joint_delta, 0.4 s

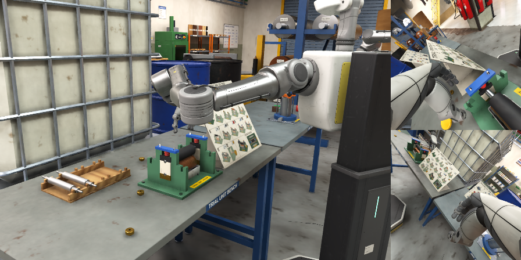R joints 81 123 -72 127 136 -58 -40, 407 -448 351, 0 0 -100, 57 82 0, 34, tips 14 26 134, 25 76 136, 7 76 136, -11 76 131. L joints -21 77 27 119 111 -77 -50, 393 497 181, 0 0 -100, -39 92 0, 69, tips 12 -8 134, 25 -92 136, 7 -95 136, -11 -43 71. Torso joints 718. Base. Camera -851 1033 539, 87 -41 -26, -42 -91 2

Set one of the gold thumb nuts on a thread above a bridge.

R500502500501502500499499t500500500m500499500 L797473208351471458396475t502488500i500511500m500514500r500500500 B500500500
